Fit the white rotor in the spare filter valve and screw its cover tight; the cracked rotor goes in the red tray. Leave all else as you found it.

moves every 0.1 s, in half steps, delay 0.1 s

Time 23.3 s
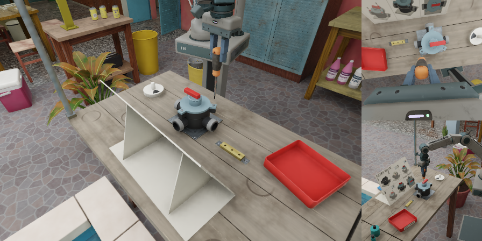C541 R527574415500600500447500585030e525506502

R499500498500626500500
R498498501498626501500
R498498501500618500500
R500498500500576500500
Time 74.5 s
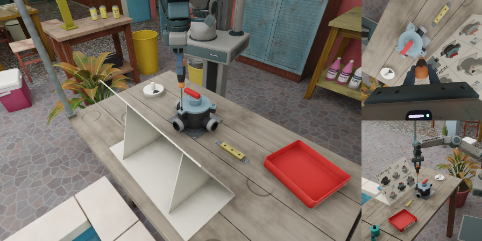C541 R496581408499600501517501401030e493527496

R499498498499396498500
R499496498499422498500
R500484500498472501500
R498470501498524501500
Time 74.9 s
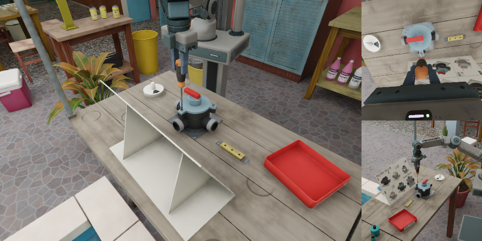C541 R496580408500600500565500424030e492528496

R499462502500576500500
R501468502500608500500e515490496
R502480501500624500500
R501492504500626500500
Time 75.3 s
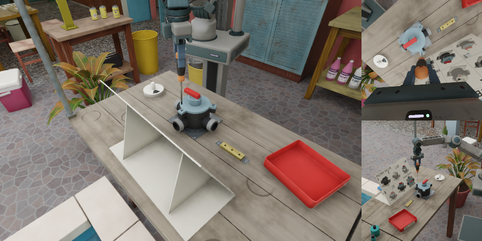C541 R496574408500600500504500400030e495525496

R501498502500626500500
R501498502502626499500
R501500502500628500500
R501500502500628500500
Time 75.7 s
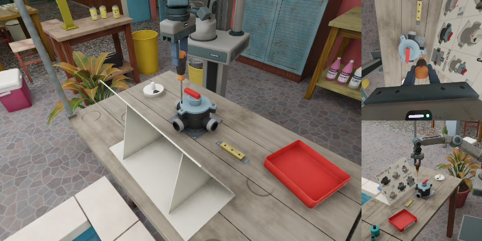C541 R496574408500600500424500434030e498523496

R501498502500626500500e507494502
R502498501500626500500
R502500499500628500500
R502498499500628500500
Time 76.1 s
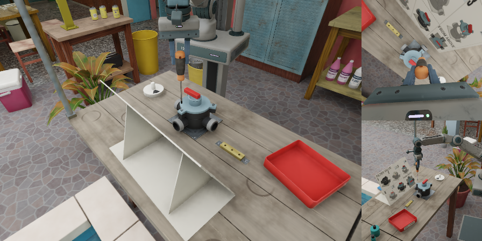C541 R497574408500600500402500518030e500521496

R502498499500626500500
R500498500500626500500
R500498500500628500500
R500498500500628500500e509498495
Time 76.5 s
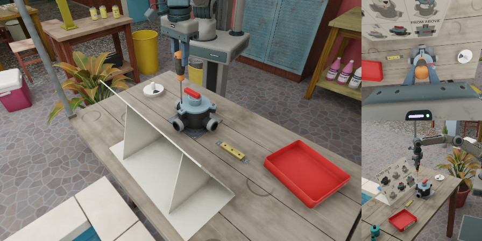C541 R497574408500600500452500588030e504520496

R499498498500628500500
R498500499500626500500
R499498498500626500500
R500498500501616502500
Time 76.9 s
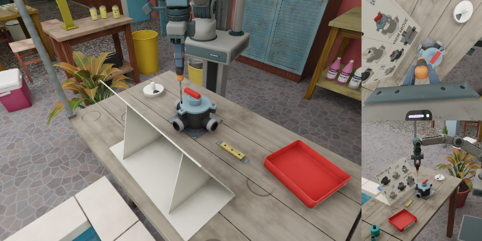C541 R497574408500600500539500592030e506520495

R498498501501576502500
R498498501500534500500
hold
hold
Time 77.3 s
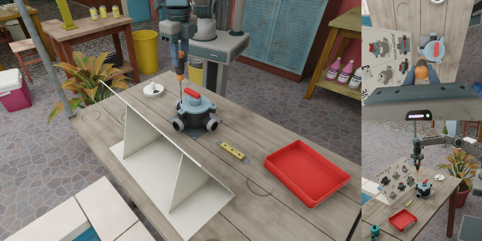C541 R497574408500600500568500573030e508519495

hold
R502514499500532500500
R502526499500562500500
R500528500500562500500
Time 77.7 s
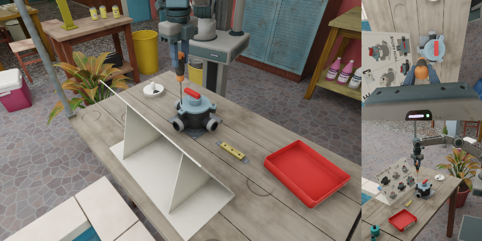C541 R497576408500600500578500563030e508520495

R500520500500540500500
R499516502500506500500
R501516502500472500500e488502501
R501508502500430500500
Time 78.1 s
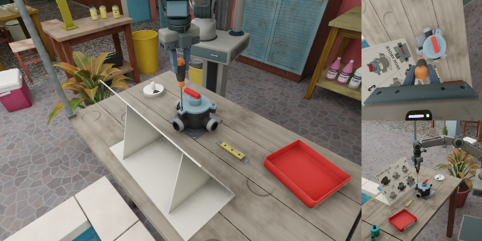C541 R497581408500600500586500550030e508519495

R501504502500394500500
R501504502500376500500
R501504502500372500500
R501504502500372500500
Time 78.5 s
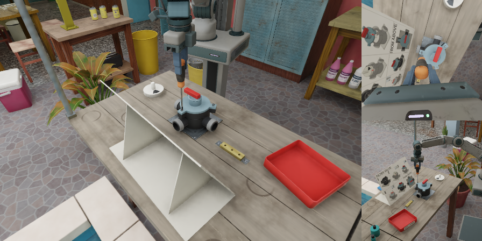C541 R497581408500600500525500597030e505520496

R498504501500370500500
R500502500499370498500e476508503
R500498500499372498500
R500498500499374498500
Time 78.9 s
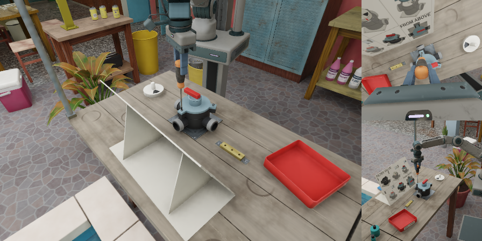C541 R497581408499600501439499579030e501521496

R500498500499374498500
R500498500499372498500
R500498500499372498500e476510504
R498498501499374498500
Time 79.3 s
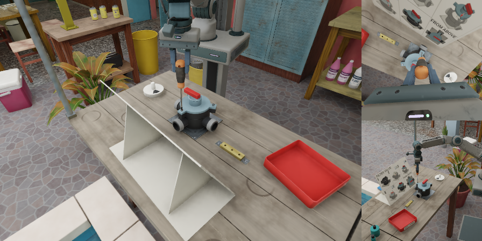C541 R497581409499600501400499502030e498523496

R498498501499374496500
R498498501499372496500
R502498499499372498500
R501498498498372499500
